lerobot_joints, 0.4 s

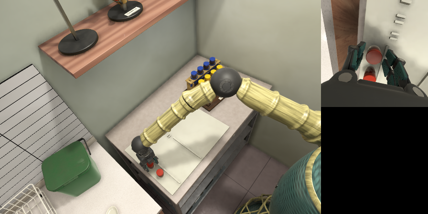R joints 118 -13 42 76 -40 -54 67, 758 249 50, 0 -1 -100, -14 -99 1, 56. Torso joints 661. Base. Camera 274 438 1123, 51 -38 -77, -74 -65 -16
{"j1.pos": 117.9, "j2.pos": -12.7, "j3.pos": 42.4, "j4.pos": 75.6, "j5.pos": -40.2, "j6.pos": -54.3, "j7.pos": 66.9, "grip.pos": 50, "t1.pos": 661.4, "forward.pos": 0.0, "left.pos": 0.0, "turn_left.pos": 0.0}

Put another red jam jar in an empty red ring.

{"j1.pos": 117.9, "j2.pos": -12.7, "j3.pos": 42.3, "j4.pos": 75.6, "j5.pos": -40.1, "j6.pos": -54.4, "j7.pos": 66.9, "grip.pos": 30, "t1.pos": 661.4, "forward.pos": 0.1, "left.pos": 0.0, "turn_left.pos": 0.0}
